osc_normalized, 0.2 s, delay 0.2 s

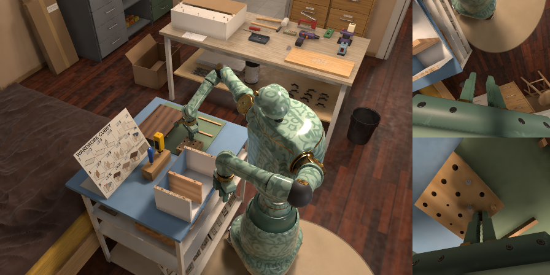R 285 -508 57, -1 1 -100, 10 -100 -2, 6. L 432 154 354, 3 1 -100, 2 100 1, 22. Base. Camera 899 946 1562, -32 -65 -69, -90 44 0

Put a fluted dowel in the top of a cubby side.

[0.003, 0.004, 0.037, 0.000, 0.000, 0.000, 1.00, 0.000, 0.000, 0.000, 0.000, 0.000, 0.000, 0.60, 0.000, 0.000, 0.000]
